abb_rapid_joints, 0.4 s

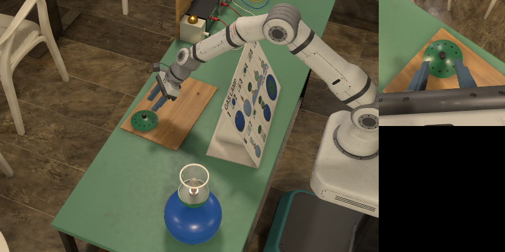R joints 0 49 86 59 27 90, 780 89 103, 47 39 -79, 65 -76 1, 44. Torso joints 493. Base. Camera 227 1174 1414, 23 -60 -76, -93 -37 1
MoveAbsJ [-0.2,49.2,85.8,59.2,26.7,89.8], vmax, fine, tool0;
g_MoveTo 44.5;
Set_torso [493.2];
Set_base [0.0,0.0,0.0];

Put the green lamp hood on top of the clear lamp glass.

MoveAbsJ [-1.8,54.8,80.2,59.1,25.8,91.1], vmax, fine, tool0;
Set_base [-0.1,0.0,0.0];
